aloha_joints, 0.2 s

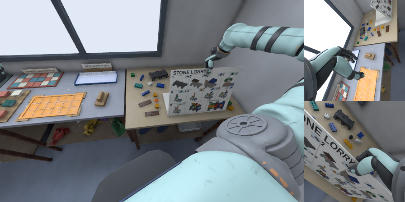R joints 44 112 -52 97 127 -77 45, 370 -542 245, -39 15 -91, 85 -32 -42, 0, tips 13 31 104, 19 41 105, 3 42 104. L joints 68 59 -18 79 134 -120 13, 539 281 387, 0 0 -100, -50 87 0, 41, tips 13 -12 105, 20 -66 106, 6 -66 106. Torso joints 283. Base. Head -28 49. Camera 106 -38 603, 52 -30 -80, -46 -89 4
[1.193, 1.029, -0.306, 1.383, 2.331, -2.089, 0.221, 0.51, 0.013, -0.012, 0.105, 0.020, -0.066, 0.106, 0.006, -0.066, 0.106, 0.772, 1.956, -0.914, 1.692, 2.209, -1.338, 0.778, 0.00, 0.013, 0.031, 0.104, 0.019, 0.041, 0.105, 0.003, 0.042, 0.104, 0.283, 0.000, 0.000, 0.000, -0.480, 0.854]

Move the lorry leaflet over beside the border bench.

[1.194, 1.028, -0.306, 1.380, 2.329, -2.090, 0.220, 0.51, 0.013, -0.012, 0.105, 0.020, -0.067, 0.106, 0.006, -0.066, 0.106, 0.750, 2.084, -0.950, 1.820, 2.184, -1.166, 0.743, 0.00, 0.015, 0.052, 0.096, 0.016, 0.027, 0.099, 0.003, 0.037, 0.102, 0.283, 0.000, 0.000, 0.000, -0.480, 0.854]
